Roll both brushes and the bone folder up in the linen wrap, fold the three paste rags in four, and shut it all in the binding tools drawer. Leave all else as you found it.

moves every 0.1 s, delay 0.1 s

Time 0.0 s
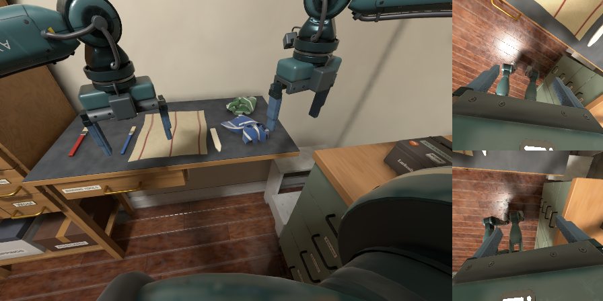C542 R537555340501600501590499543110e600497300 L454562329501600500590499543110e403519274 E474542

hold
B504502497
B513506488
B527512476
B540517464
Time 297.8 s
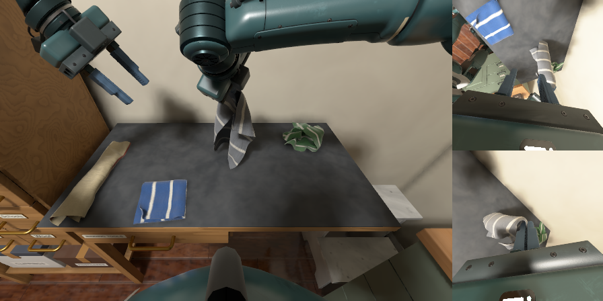C543 R505544360520565574550429550002e567503305 L456539341555583509538465586044e381517280 E500542

R502501499495499500500 L504510501489489492500
R502501498494500500500 L504510501489489492500
R503501499494500501500 L504510502490489491500
R502500499494500501500 L504510502490489491500
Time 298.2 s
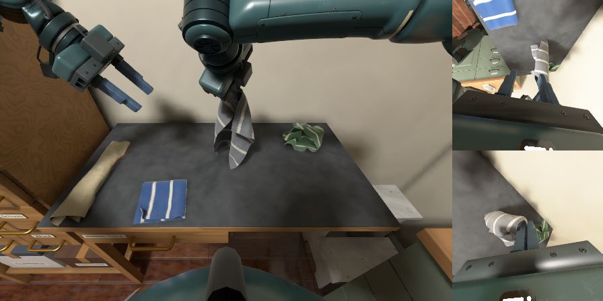C543 R506545359519570568550433555002e567503305 L458544342564577506520476595044e380520280 E500542

R502500499495500500500 L504510502489489491500
R502500497495503503500e500497498 L505510501491491491500
R501500494494508508500 L507511500495494489500
R500498493494512512500 L509512500498497489500
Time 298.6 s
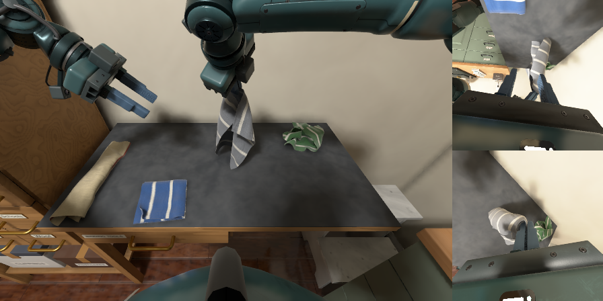C543 R507545359518576562553439559002e568503305 L460548343573568505504488599044e378524279 E500542

R500499493494513512500e502500500 L510512500499498489500
R500499494495513512500e503500499 L509512500498497489500
R499498493495513513500e504501500 L508512499498497488500
R499498493494513513500 L508512500498497488500
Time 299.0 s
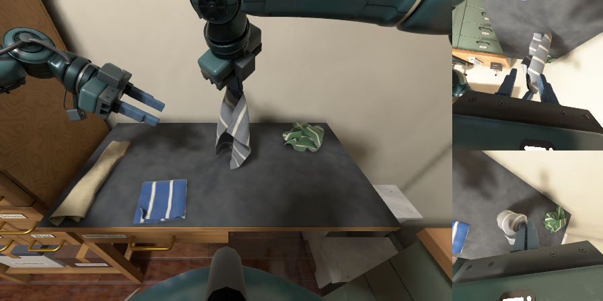C543 R507544356514584553573455551002e569503304 L464553343583556507498491600044e376530278 E500542

R500499493494513512500 L509511500499497489500
R500499494495512512500 L509512500498497489500
R499498493495512512500 L508512499498497489500
R498498493494513512500 L508512499498497489500
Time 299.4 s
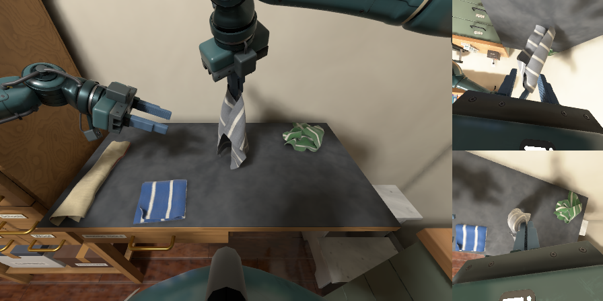C543 R506543353507590544588474539002e572505305 L467558343591541509492494600044e375536276 E500542

R499498494494513512500 L509511500499497489500
R499498494495513513500 L508512500499497488500
R499498493495513513500 L508512500498497488500
R499498495496509509500 L506509500498498492500
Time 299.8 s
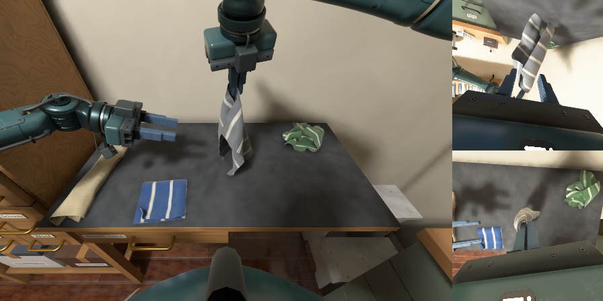C543 R506542350498593536597494523002e575506305 L471563343596526513487498599044e374542275 E500542

R499500498
R499500500499501501500 L501500500500500499500
Le499497499
hold
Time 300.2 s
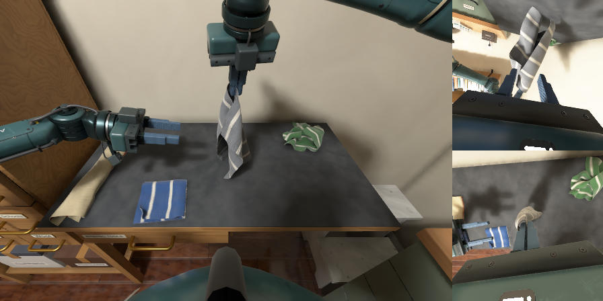C543 R505542349494594533599500517002e576508305 L472565343597521514486500599044e374545275 E500542

hold
hold
hold
hold
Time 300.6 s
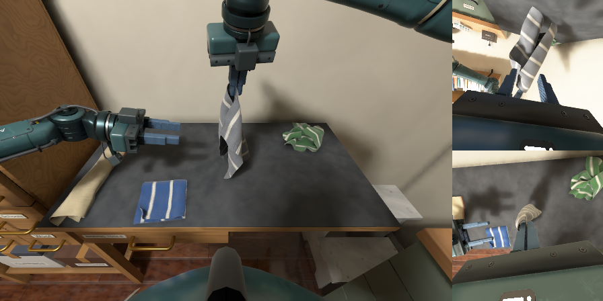C543 R505542349494594533599500517002e576508305 L472565343597521514486500599044e374545275 E500542

hold
hold
hold
hold
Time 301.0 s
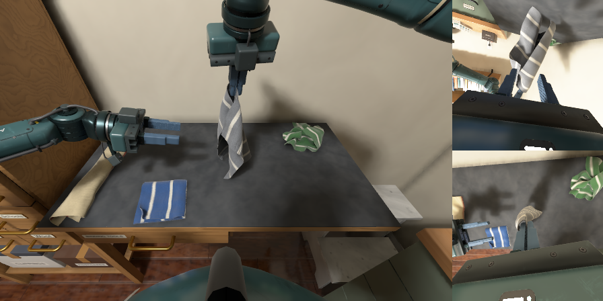C543 R505542349494594533599500517002e576508305 L472565343597521514486500599044e374545275 E500542

hold
hold
hold
hold
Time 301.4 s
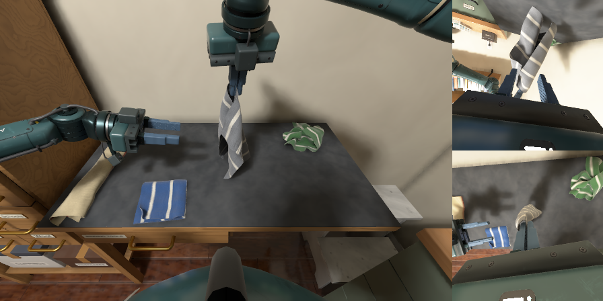C543 R505542349494594533599500517002e576508305 L472565343597521514486500599044e374545275 E500542

hold
hold
hold
hold
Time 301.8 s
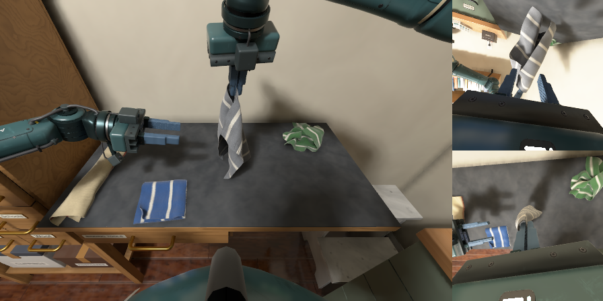C543 R505542349494594533599500517002e576508305 L472565343597521514486500599044e374545275 E500542

hold
hold
hold
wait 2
R504499502502496494500
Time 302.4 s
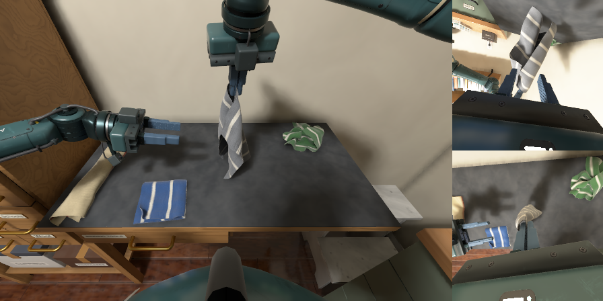C543 R505542349494594533599500517002e576508305 L472565343597521514486500599044e374545275 E500542

R507498505504493487500
R508497506505492484500e487488497
R508496506504492484500
R508495507504492484500
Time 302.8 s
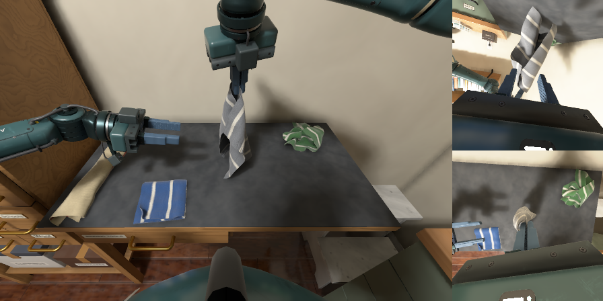C543 R508542351505593537596485524002e573505305 L472565343597521514486500599044e374545275 E500542

R508496507504492485500
R508497507505492484500
R508496506505492484500
R507495506504492484500
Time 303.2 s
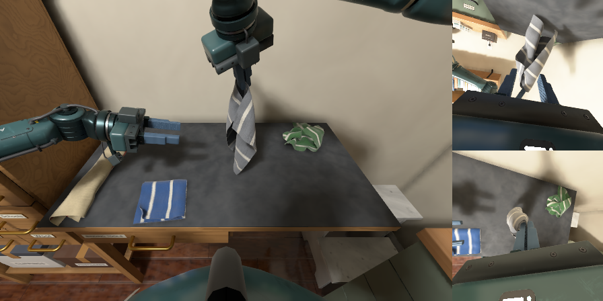C543 R511540354521587544586462533002e569502304 L472565343597521514486500599044e374545275 E500542

R507495507504491485500
R507496507504491484500
R507495506504492484500
R507495506504492484500
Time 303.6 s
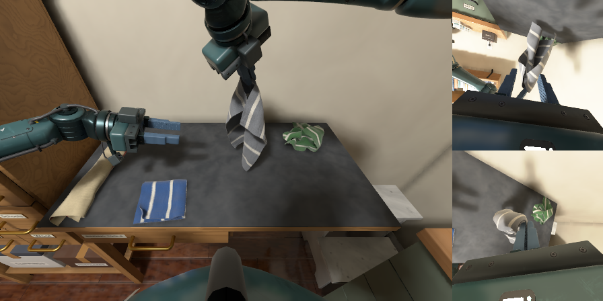C543 R514538356534578553571442540002e565499303 L472565343597521514486500599044e374545275 E500542

R507495507505492485500e495492495
R506495507505492485500
R506494507504492485500
R506495507504491484500
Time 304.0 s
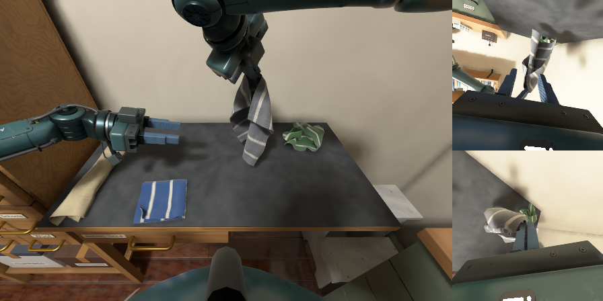C543 R517536359544565562551425543002e563496301 L472565343597521514486500599044e374544275 E500542

R506495507504492485500
R503497504503495491500
hold
hold
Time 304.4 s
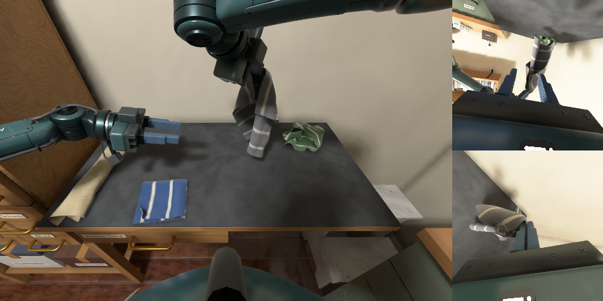C543 R519534362549553569531415543002e562495300 L472564343597521514486500599044e374544275 E500542

hold
hold
hold
hold
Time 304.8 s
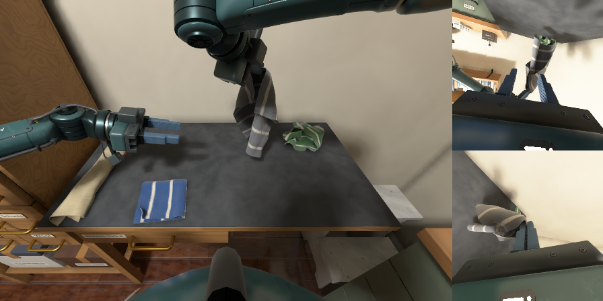C543 R519534362549553570531415543002e562495300 L472564343597521514486500599044e374544275 E500542

hold
hold
hold
hold
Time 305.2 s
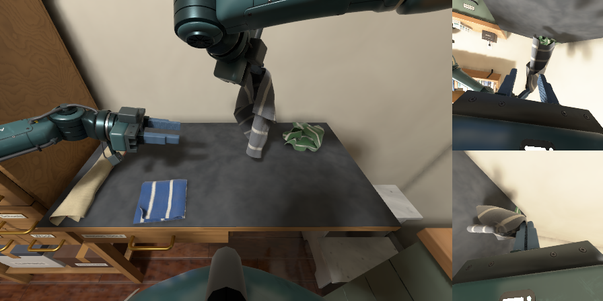C543 R519534362549553570531415543002e562495300 L472565343597521514486500599044e374544275 E500542

hold
hold
hold
hold
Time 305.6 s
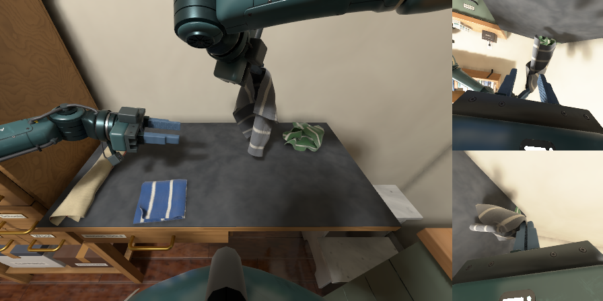C543 R519534362549553570531415543002e562495300 L472565343597521514486500599044e374544275 E500542

hold
hold
hold
hold
